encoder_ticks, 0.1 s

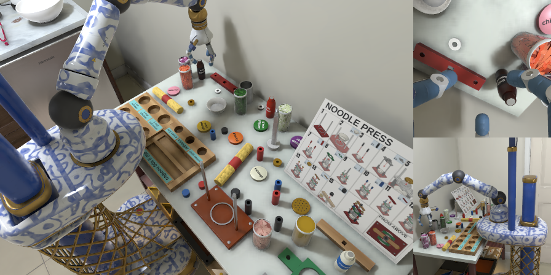R joints -25 51 -19 72 17 60 -86, 621 138 146, 1 0 -100, 0 100 0, 64, tips 0 -40 147, 35 20 147, -35 20 147. Torso joints 564. Base. Camera 31 -720 878, 34 54 -77, 77 -63 -10
1764,2631,1828,2863,2241,2725,1069,64,0,-40,147,35,20,147,-35,20,147,564,0,0,2048

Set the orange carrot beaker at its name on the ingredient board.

1754,2613,1830,2880,2235,2724,1064,65,0,-41,147,35,20,147,-35,20,147,565,0,0,2048
